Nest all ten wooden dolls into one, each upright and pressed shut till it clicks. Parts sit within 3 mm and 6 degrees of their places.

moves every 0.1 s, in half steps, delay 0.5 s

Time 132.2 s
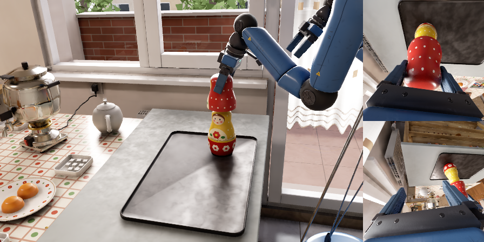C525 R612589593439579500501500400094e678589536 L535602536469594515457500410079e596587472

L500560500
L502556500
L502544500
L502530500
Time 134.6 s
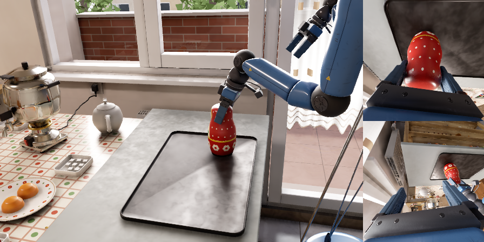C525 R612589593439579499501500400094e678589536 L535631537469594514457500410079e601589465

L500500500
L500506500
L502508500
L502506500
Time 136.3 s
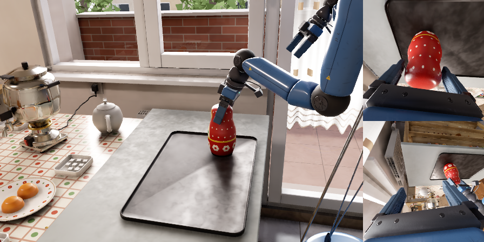C525 R612589593439579499501500400094e678589536 L535630537469594515457500410094e601588465

L535436482
L544454478
L543476481
L530494486
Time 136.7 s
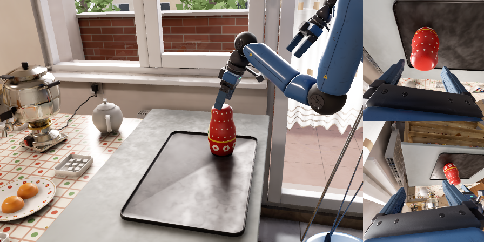C525 R612589593439579499501500400094e678589536 L536614536469594515457500410094e600588467

L513500493
L502500500500500500500
hold
hold
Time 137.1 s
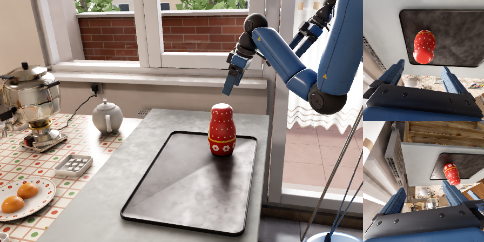C525 R612589593439579499501500400094e678589536 L543602533469594515457500410094e600588468

hold
hold
hold
hold
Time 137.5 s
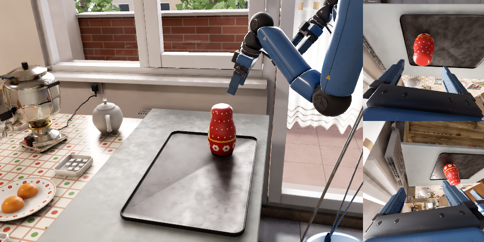C525 R612589593439579500501500400094e678589536 L546601531468594515457500410094e602588466

hold
hold
hold
hold
hold
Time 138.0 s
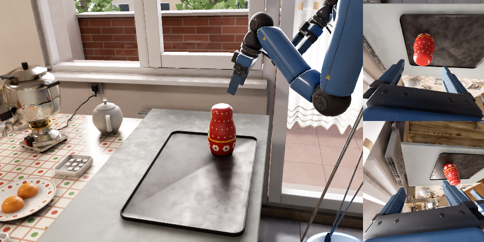C525 R612589593439579500501500400094e678589536 L546601531468594515457500410094e602588466

hold
hold
hold
hold
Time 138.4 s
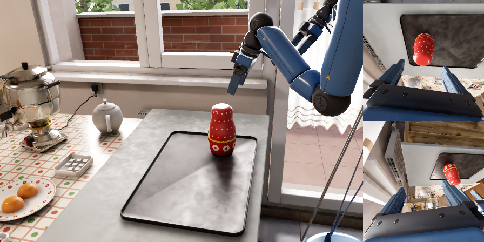C525 R612589593439579499501500400094e678589536 L546601531469594515457500410094e602588466

hold
hold
hold
hold
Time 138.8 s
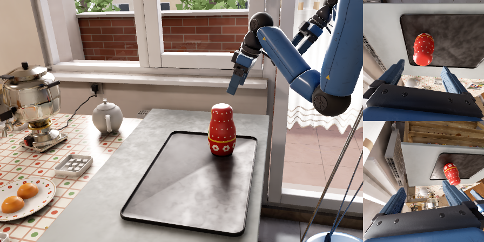C525 R612589593439579499501500400094e678589536 L546601531468594515457500410094e602588466

done
